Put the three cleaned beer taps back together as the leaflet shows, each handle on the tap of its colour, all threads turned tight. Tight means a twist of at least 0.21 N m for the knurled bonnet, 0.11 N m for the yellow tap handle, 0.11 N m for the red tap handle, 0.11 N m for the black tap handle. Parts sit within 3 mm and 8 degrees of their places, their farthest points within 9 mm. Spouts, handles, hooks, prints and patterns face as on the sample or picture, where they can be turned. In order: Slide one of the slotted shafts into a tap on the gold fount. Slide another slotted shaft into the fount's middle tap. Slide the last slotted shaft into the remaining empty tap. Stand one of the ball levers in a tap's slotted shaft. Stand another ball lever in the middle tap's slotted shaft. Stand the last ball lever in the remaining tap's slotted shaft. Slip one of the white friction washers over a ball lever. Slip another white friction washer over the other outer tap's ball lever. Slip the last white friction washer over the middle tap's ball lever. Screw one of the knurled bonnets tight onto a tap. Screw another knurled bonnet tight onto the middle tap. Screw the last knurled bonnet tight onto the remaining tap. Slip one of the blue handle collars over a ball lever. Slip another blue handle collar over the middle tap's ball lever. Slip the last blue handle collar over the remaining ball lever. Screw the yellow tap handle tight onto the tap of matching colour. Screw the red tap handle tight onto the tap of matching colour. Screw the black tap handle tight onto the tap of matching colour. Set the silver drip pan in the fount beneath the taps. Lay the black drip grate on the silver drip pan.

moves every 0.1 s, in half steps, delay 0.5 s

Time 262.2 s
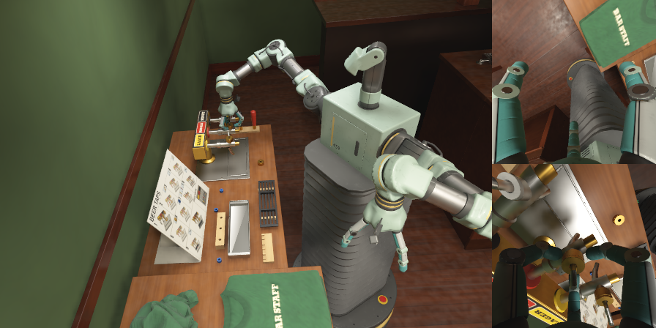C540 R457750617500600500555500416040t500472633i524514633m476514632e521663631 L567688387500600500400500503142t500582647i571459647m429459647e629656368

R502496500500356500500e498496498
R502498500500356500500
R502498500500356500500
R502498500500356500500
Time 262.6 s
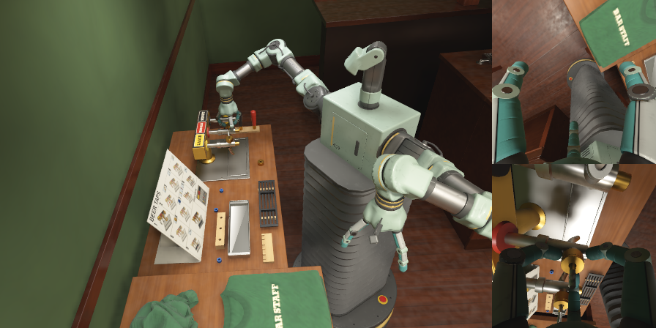C540 R457750617500600500598500481040t500472633i524514633m476514632e520662631 L567688387500600500400500503142t500582647i571459647m429459647e629656368

R504496500500358500500e500500500
R502496500500358502500
R504496500500356500500
R502496500500358500500
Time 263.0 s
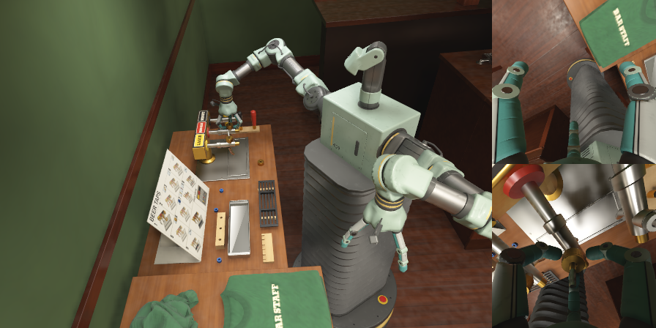C540 R457750617500600500575500566040t500472633i524514633m476514632e520661630 L567688387500600500400500503142t500582647i571459647m429459647e629656368

R502496500500364500500
R502498500500374500500
R502498500500392500500
R504498500500416500500e498504500
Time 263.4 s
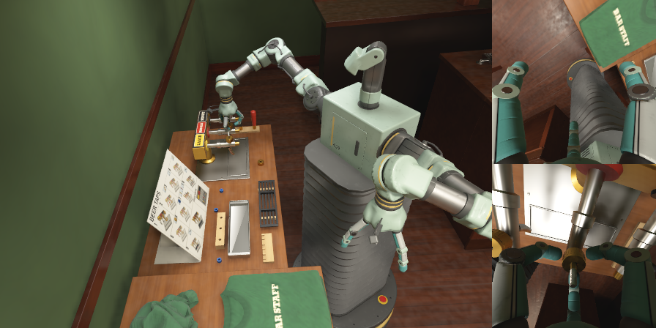C540 R457750617500600500515500599040t500472633i524514633m476514632e520661630 L567688387500600500400500503142t500582647i571459647m429459647e629656368

R502496500500448500500
hold
R504496500500490500500
Rt500506500i495498500m504498500
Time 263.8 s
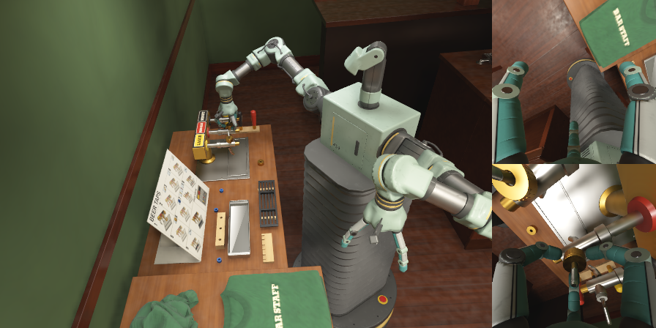C540 R457750617500600500442500582040t500472633i524514633m476514632e519660630 L567688387500600500400500503142t500582647i571459647m429459647e629656368

hold
R502498498m504498500
Rt500503500i500499500m504497500
Rm504497500
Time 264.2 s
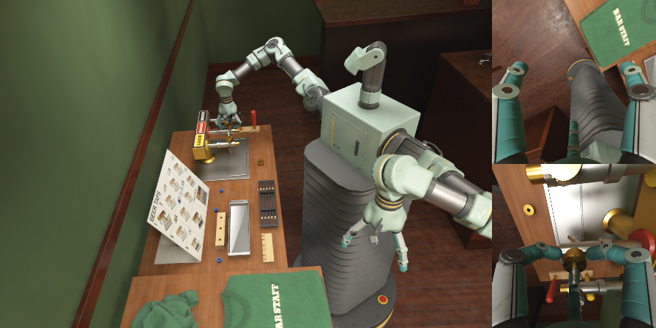C540 R457750617500600500416500555040t500472633i524514633m476514632e519660630 L567688387500600500400500503142t500582647i571459647m429459647e629656368

Rt500498500i501500500m501499500
Rt500501498i494497497m504498497
Rt500505496i489494494m508495494
R502498500500510500500t500504497i491495495m507496495
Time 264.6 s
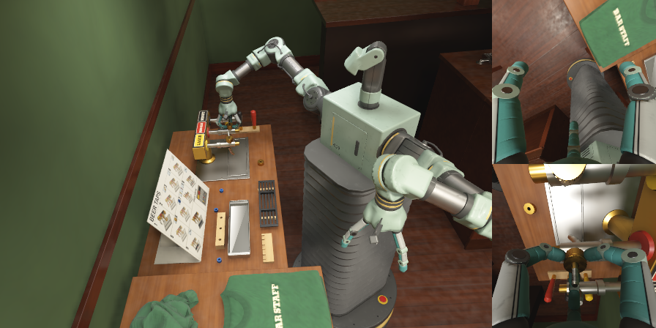C540 R457750617500600500416500554031t500477633i521512633m479512632e519660630 L567688387500600500400500503142t500582647i571459647m429459647e629656368

R504496500500538500500m506496496
R504496500500572500500t500504498i492496496m508496496
R504496500500604500500t500505498i490495495
R504496500500626500500m509495495
R504496500500638502500e500508502
